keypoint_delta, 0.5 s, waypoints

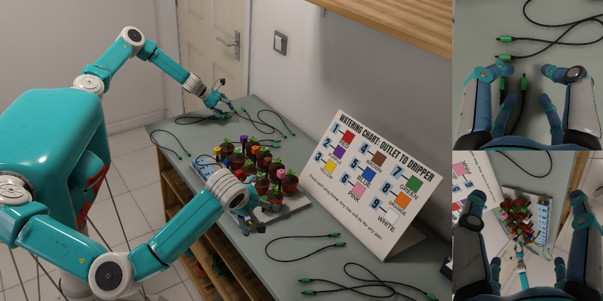R 61 754 797, 29 76 58, -94 12 31, 126, tips 0 -73 123, 72 0 123, 0 72 123, -72 0 123. L -5 949 1611, 65 72 24, 73 -50 -46, 52, tips 0 33 123, 33 0 123, 0 -33 123, -32 0 123. Base. Camera 1003, 0 59 81, 100 0 0

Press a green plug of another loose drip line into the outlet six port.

R500500500t500500500i500500500m500500500r500500500 L501514504503499499496503503t500500500i500500500m500500500r500500500 B500500500
